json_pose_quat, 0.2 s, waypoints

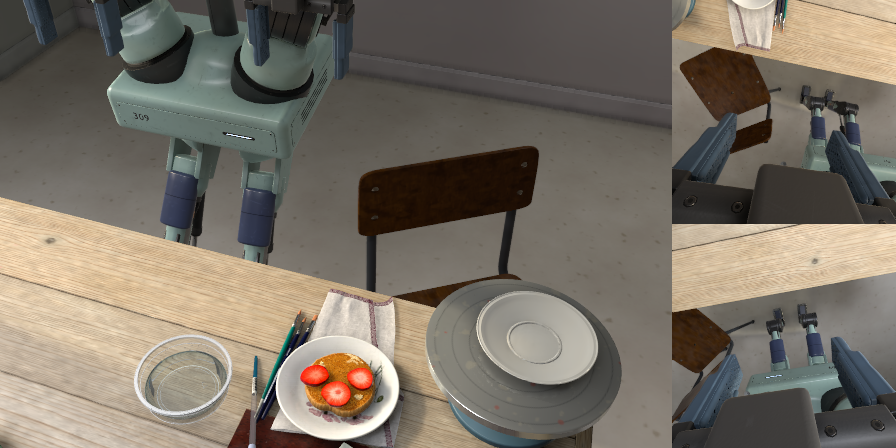R 297 9 334, 0 0 -100, 0 -100 0, 94. L 285 321 350, 0 0 -100, 0 -100 0, 94. Camera 985 597 746, -71 -23 -66, -31 95 0
{"right": {"position": [0.297, 0.009, 0.334], "rotation": [0.000, -1.000, 0.000, 0.000], "gripper": 0.094}, "left": {"position": [0.285, 0.321, 0.350], "rotation": [0.000, 1.000, 0.000, 0.000], "gripper": 0.094}}

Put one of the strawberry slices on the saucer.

{}
